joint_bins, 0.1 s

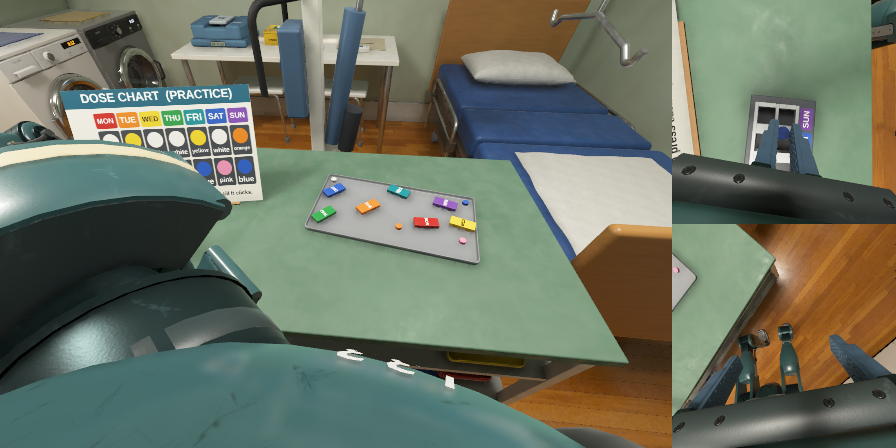R joints 134 45 -104 109 -56 97 -118, 375 -180 345, 0 0 -100, 0 -100 0, 110. L joints 89 131 -109 78 -62 82 -119, 61 640 61, 22 -37 -90, -87 -50 0, 15. Torso joints 371. Base. Head 45 47. Camera 86 56 499, 48 48 -73, 71 -71 0

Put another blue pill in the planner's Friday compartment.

128 128 128 128 128 128 128 255 131 124 124 113 129 132 117 23 128 128 128 128 128 128
